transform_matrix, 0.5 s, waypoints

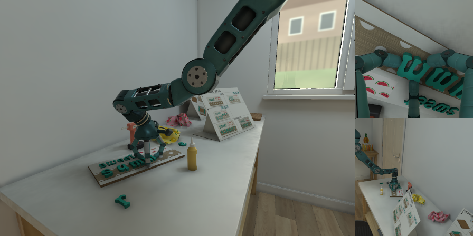R 492 137 10, 0 0 -100, 9 100 0, 45, tips 0 -30 138, 27 16 138, -27 16 138. Base. Camera -29 463 287, 72 -67 -19, -68 -73 -3
matrix: -0.995 0.095 0.002 0.492 0.095 0.995 0.000 0.137 -0.002 0.000 -1.000 0.010; gripper: 0.045; thumb: 0.000 -0.030 0.138; index: 0.027 0.016 0.138; middle: -0.027 0.016 0.138
base: 0.000 0.000 0.000

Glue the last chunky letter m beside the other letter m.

matrix: -0.995 0.095 0.002 0.492 0.095 0.995 -0.001 0.136 -0.002 0.000 -1.000 0.024; gripper: 0.050; thumb: 0.000 -0.033 0.138; index: 0.030 0.017 0.142; middle: -0.030 0.017 0.142
